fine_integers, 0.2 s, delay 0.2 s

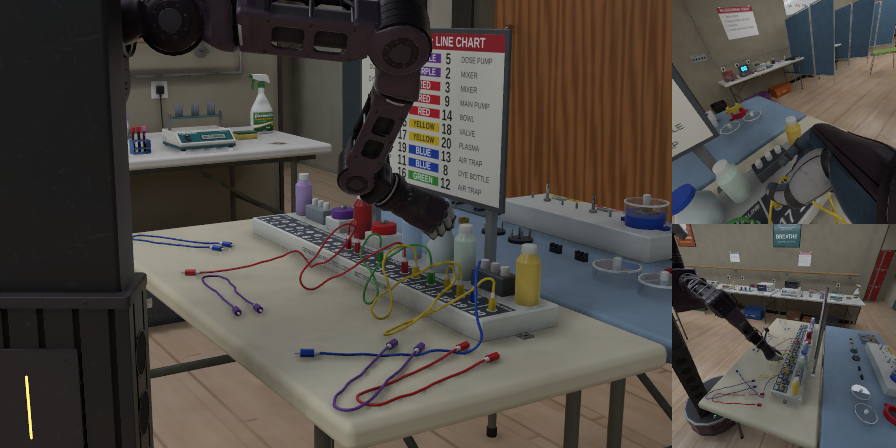R 315 -562 173, 73 -29 -62, -44 -89 -11, 14, tips 13 21 105, 12 58 105, 5 37 62, -8 34 55, -18 33 50. Base. Camera -1222 -391 526, 97 0 -22, 0 -100 0
31546,-56185,17288,26476,-6868,13214,1374,1277,2094,10467,1245,5769,10523,525,3686,6228,-837,3368,5541,-1797,3255,4980,0,0,0

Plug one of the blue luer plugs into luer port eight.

31677,-56084,17355,26468,-6851,13191,1350,1293,2103,10467,1228,5786,10517,516,3697,6231,-838,3370,5557,-1738,3270,4895,3557,3554,-360
